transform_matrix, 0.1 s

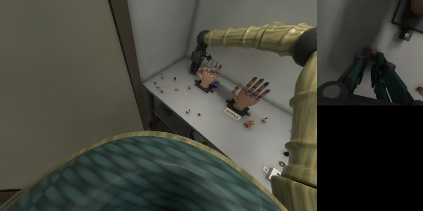R 881 72 792, 0 0 -100, -92 40 0, 16. Camera 116 29 1366, 51 23 -83, 41 -91 0
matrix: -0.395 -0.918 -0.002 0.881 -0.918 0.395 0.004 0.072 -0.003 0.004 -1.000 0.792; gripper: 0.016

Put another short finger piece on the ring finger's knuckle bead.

matrix: -0.395 -0.919 -0.002 0.881 -0.919 0.395 0.004 0.072 -0.003 0.004 -1.000 0.828; gripper: 0.000
